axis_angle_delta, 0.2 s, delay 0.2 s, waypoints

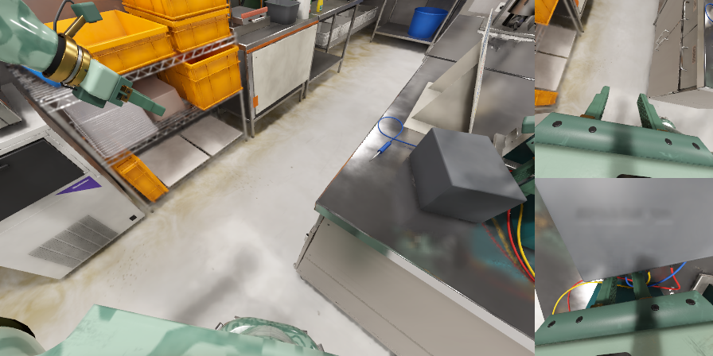R 499 -473 87, 0 3 -100, 99 -13 0, 26. L 513 326 196, 52 -30 -80, -50 -87 0, 50. Base. Camera 178 12 427, 60 10 -79, 16 -99 0

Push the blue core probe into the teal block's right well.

right position: 0.0 2.3 9.3; rotation: 0.99 -0.12 0.00 10.9
left position: 0.0 0.0 0.0
base: 0.0 0.0 0.0
